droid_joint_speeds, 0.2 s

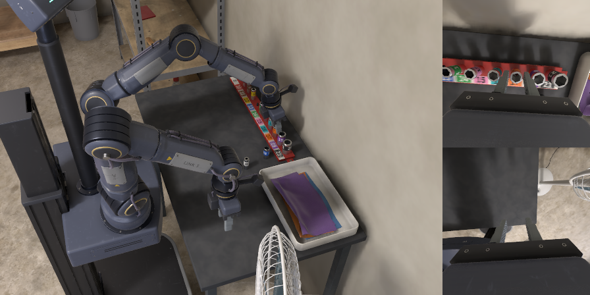R joints -20 -2 -35 124 -25 55 0, 309 -324 169, 0 0 -100, -1 -100 0, 40. L joints -17 63 -12 62 -16 48 20, 656 90 55, 22 0 -98, -1 -100 0, 31. Torso joints 505. Base. Camera 44 -1061 1225, 23 67 -70, 94 -33 0

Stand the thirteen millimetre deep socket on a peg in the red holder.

[0.00, 0.00, 0.00, 0.00, 0.00, 0.00, 0.00, 0.63, -0.08, -0.17, 0.00, -0.01, 0.01, 0.20, 0.00, 0.71, 0.000, 0.000, 0.000, 0.00]
